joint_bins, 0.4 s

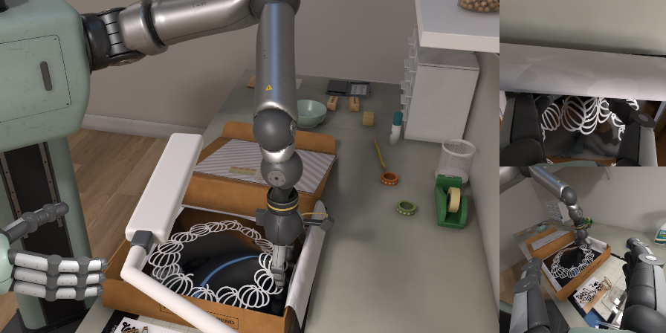R joints 55 37 -35 95 -66 29 148, 556 -16 290, -5 97 -22, 99 3 -10, 126, tips 0 -75 145, 23 74 147, 0 74 147, -23 74 147. L joints -60 132 33 103 -53 8 -88, 522 374 27, 5 4 -100, 68 -73 0, 62, tips 0 43 145, 23 -87 141, 0 -36 146, -23 -87 141. Torso joints 629. Camera 1146 -97 766, -72 44 -54, 52 85 1

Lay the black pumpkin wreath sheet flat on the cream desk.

128 128 128 128 128 128 128 255 128 128 128 128 128 128 128 128 128 128 128 128 128 128 128 129 128 128 128 117 128 131 128 128 121 122 128 123 128 128 121 122 128
